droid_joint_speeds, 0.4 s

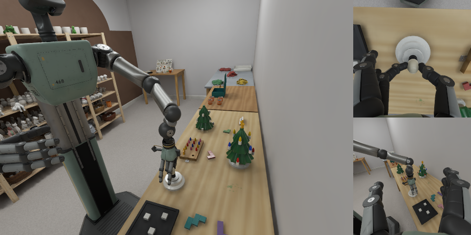R joints 21 63 -7 94 -63 50 132, 533 -281 492, 22 97 -11, 97 -23 -3, 126, tips 0 -75 145, 23 74 147, 0 74 147, -23 74 147. L joints 59 15 -74 53 -75 -27 40, 585 117 90, 0 -1 -100, -16 99 -1, 19, tips 0 21 144, 23 -79 145, 0 -15 146, -23 -79 145. Torso joints 925. Base. Camera 1010 -387 688, -53 73 -42, 83 55 -9

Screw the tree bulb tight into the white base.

[0.00, 0.00, 0.00, 0.00, 0.00, 0.00, 0.00, 0.00, 0.000, 0.000, 0.000, 0.000, 0.000, 0.000, 0.000, 0.000, 0.000, 0.000, 0.000, 0.000, 0.16, 0.02, -0.38, 0.08, 0.11, 0.30, -1.63, 0.97, 0.000, 0.000, 0.000, 0.000, 0.000, 0.000, 0.000, 0.000, 0.000, 0.000, 0.000, 0.000, 0.000, 0.000, 0.000, 0.000]
